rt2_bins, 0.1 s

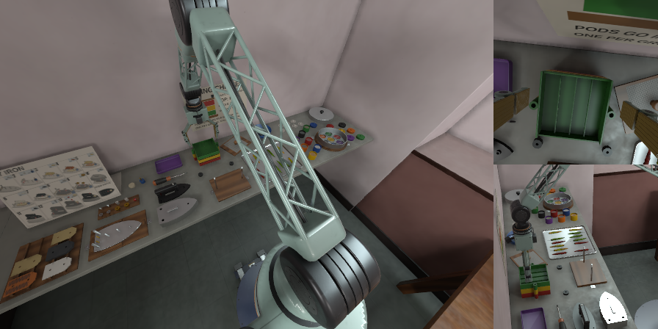R 930 36 120, 0 0 -100, -4 -100 0, 169. Base. Head -28 49. Camera 49 174 838, 58 -31 -75, -47 -88 0

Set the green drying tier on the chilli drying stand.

0 129 130 124 128 128 128 11 128 128 128 128 128
